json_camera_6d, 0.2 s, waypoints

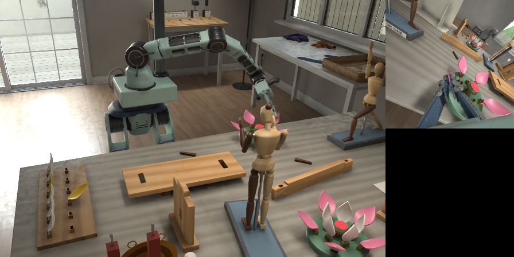R 393 -62 1656, 22 82 -53, -48 -38 -79, 6. Base. Camera 790, 2 -89 -46
{"arm": {"position": [0.393, -0.062, 1.656], "rotation": [0.848, -0.427, -0.314, -0.484, -0.383, -0.787], "gripper": 0.006}, "base": [0.000, 0.000, 0.000]}

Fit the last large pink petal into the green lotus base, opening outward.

{"arm": {"position": [0.393, -0.058, 1.658], "rotation": [0.849, -0.425, -0.315, -0.484, -0.384, -0.787], "gripper": 0.000}, "base": [0.000, 0.000, 0.000]}
